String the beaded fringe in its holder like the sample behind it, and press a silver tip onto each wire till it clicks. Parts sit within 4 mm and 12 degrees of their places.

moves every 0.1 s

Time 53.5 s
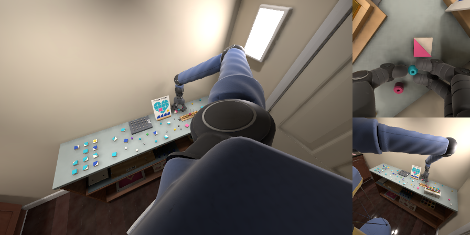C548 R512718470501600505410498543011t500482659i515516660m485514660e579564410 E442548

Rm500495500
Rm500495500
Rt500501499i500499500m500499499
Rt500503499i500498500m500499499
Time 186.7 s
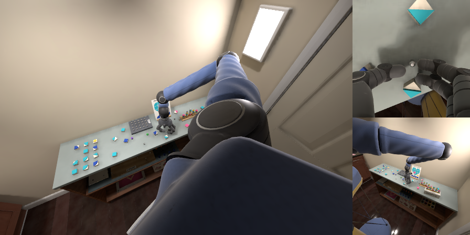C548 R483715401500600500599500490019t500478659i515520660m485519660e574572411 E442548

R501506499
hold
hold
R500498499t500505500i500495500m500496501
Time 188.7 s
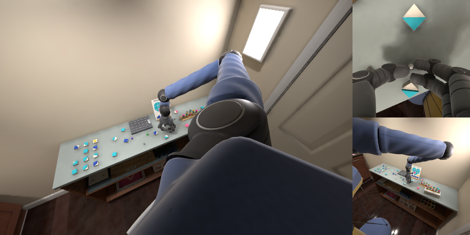C548 R486711404500600500599500484003t500485658i515513661m485508659e579569410 E442548

R529478530500518500500
R534482535500521500500
R536484537500522500500
R534484537500522500500
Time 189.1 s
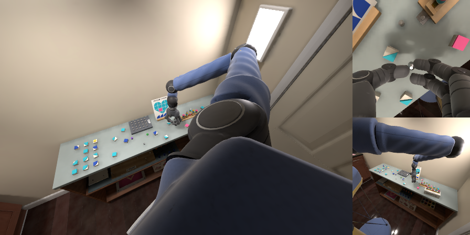C548 R499703419500600500589500455003t500485658i515513661m485508659e591560405 E442548

R533485537500521500500
R531487533501520500500
R527490528501517500500
R522494523500513500500
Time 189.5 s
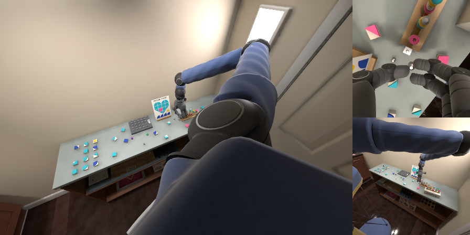C548 R513698434500600500572500431003t500485658i515513661m485508659e599554401 E442548

R515499516500509499500
R510501509501506499500
R505501503501503500500
hold
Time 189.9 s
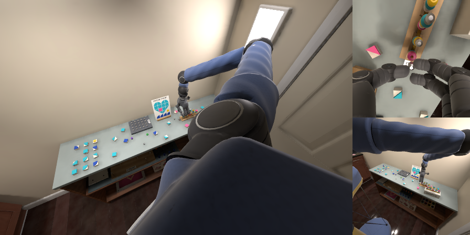C548 R518699439500600500564500424003t500485658i515513661m485508659e601553400 E442548

hold
hold
R502500501
R504502502
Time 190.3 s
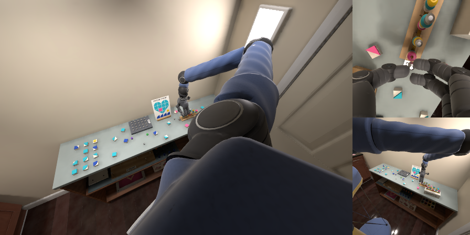C548 R518699440500600500565500424003t500485658i515513661m485508659e601553400 E442548

R505503502
R505503502
R503503500
R501503499
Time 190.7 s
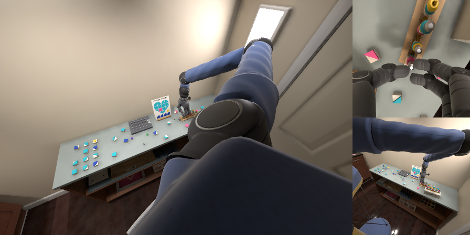C548 R520701441500600500565500424003t500485658i515513661m485508659e601553400 E442548

hold
hold
R500499498
hold
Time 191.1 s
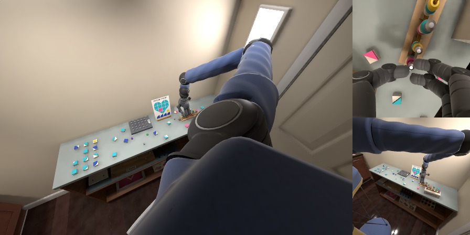C548 R520702441500600500565500424003t500485658i515513661m485508659e601554400 E442548

hold
R500498499
Rt500504499i500494497m500499500
R500501499t500507496i500491495m500496497
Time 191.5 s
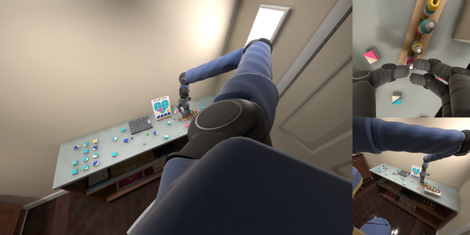C548 R520702441500600500565500424003t500485658i515513661m485508659e600554400 E442548

R500503498t500511494i500488493m500493496
R500504498
R500504498t500511494i500487493
R501503498
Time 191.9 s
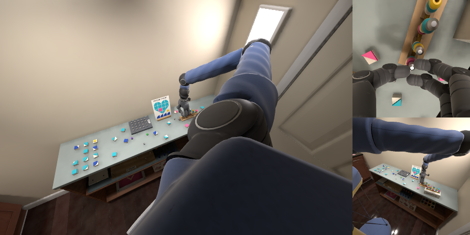C548 R520704441500600500564500424000t500487658i515514661m485502656e600554401 E442548

Ri500486492
hold
hold
hold
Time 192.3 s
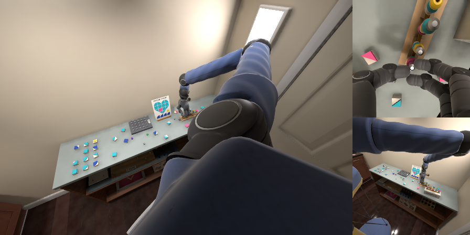C548 R520704441500600500564500424000t500487658i515514661m485502655e600554401 E442548

Rt500508496i500488494
R500499498t500503498i500495498
Rt500499500i500501500m500501500
R501498498t500498500i500502500m500502500
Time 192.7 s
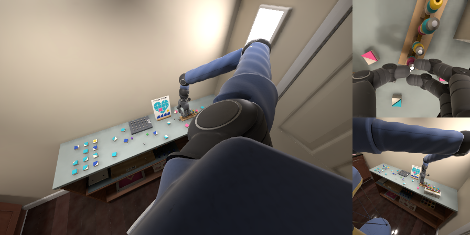C548 R520704441500600500564500424000t500486658i515514661m485502655e600554401 E442548

Rt500496500i500504500m500504500
R500496498500501500500t500495500i500504500m500505500
R496490495500502500500t500492500i500507499m500513502
R491484491500505500500t500495500i500503499m500513503
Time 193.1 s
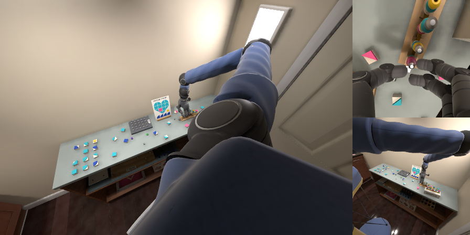C548 R519703440500600500563500423011t500481658i515519661m485508656e600554400 E442548

R477486480500512500500t500498500m500511503
R464492469500519500500m500506503
R455498463500522500500
R454502462500523499500
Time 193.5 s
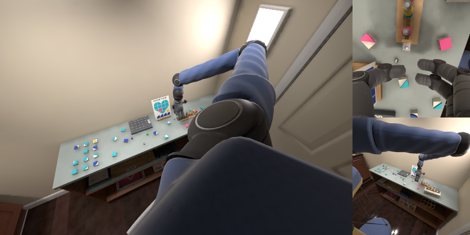C548 R505699429500600500542500409019t500478658i515520660m485519660e595557403 E442548

R452504459500524500500e467519515
R453504459500525500500m500501500
R449503457500527500500
R450503457500525500500
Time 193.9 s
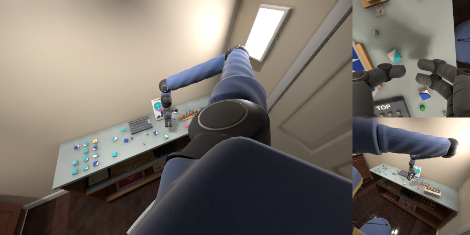C548 R484701412500600500506500400019t500478658i515520660m485520660e580566410 E442548

R454504459500524500500
R453504459500525500500
R453503460500525500500
R452503460500525500500e451521507
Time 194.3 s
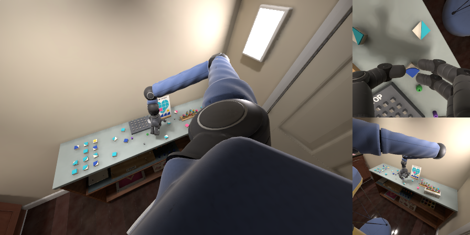C548 R463703395500600500469500405019t500478658i515520660m485520660e561576414 E442548

R454503461500524500500e450519505
R456503462500523500500
R463506467500520500500
R470508473500516501500
